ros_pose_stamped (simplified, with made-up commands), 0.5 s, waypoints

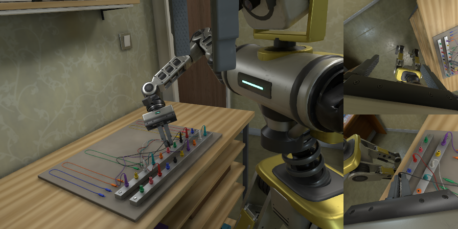R 225 -323 906, -4 74 -68, 96 -15 -22, 6. L 295 173 1268, 0 0 -100, 0 -100 0, 110. Base. Camera 411 460 1312, -24 -90 -36, -95 29 -10
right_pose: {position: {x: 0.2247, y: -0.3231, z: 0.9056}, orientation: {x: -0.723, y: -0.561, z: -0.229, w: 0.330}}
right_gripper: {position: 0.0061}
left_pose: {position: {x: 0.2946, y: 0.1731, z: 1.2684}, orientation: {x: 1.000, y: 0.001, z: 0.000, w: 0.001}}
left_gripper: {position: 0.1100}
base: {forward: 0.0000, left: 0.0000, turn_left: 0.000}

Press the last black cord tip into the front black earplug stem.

right_pose: {position: {x: 0.2101, y: -0.3222, z: 0.8768}, orientation: {x: -0.649, y: -0.644, z: -0.289, w: 0.286}}
right_gripper: {position: 0.0001}
left_pose: {position: {x: 0.2946, y: 0.1731, z: 1.2680}, orientation: {x: 1.000, y: 0.001, z: 0.000, w: 0.001}}
base: {forward: 0.0007, left: 0.0000, turn_left: 0.000}
